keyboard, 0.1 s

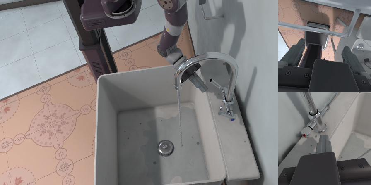R 122 936 647, 60 49 -64, -75 4 -66, 0. L 154 792 1057, 0 100 0, 6 0 -100, 94. Camera 1871, -12 81 57, 99 15 0

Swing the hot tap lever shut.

-
